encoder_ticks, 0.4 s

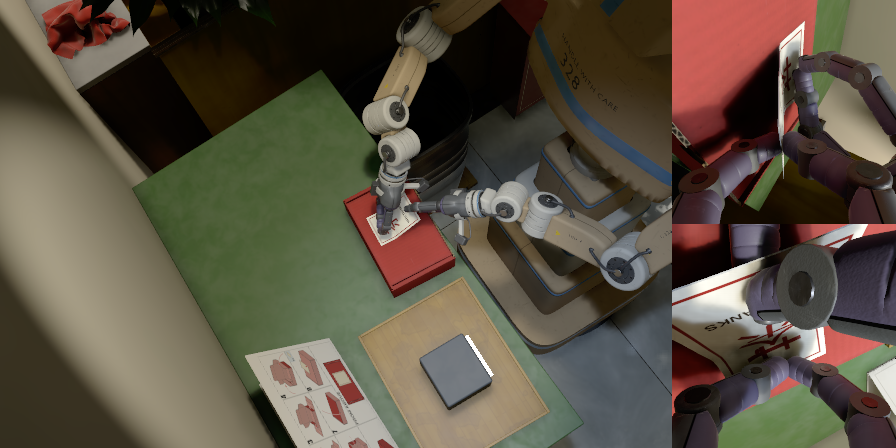R joints 46 17 -52 73 -55 -46 37, 515 -123 947, 42 23 -88, 31 87 38, 0, tips 0 -4 144, 0 8 147. L joints 31 3 -82 77 19 -32 -125, 437 -111 968, 68 -58 -45, 52 -4 85, 0, tips 0 5 146, 0 -7 146. Torso joints 667. Base. Camera 697 426 2549, -6 -35 -93, -85 51 -14
2576,2247,1454,2879,1428,1529,2464,0,0,-4,144,0,8,147,2396,2080,1119,2919,2260,1686,622,0,0,5,146,0,-7,146,667,0,0,2048

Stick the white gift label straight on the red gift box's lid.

2572,2245,1445,2865,1448,1538,2448,0,0,20,125,0,-32,113,2397,2080,1120,2918,2258,1687,623,0,0,0,143,0,1,143,667,0,0,2048
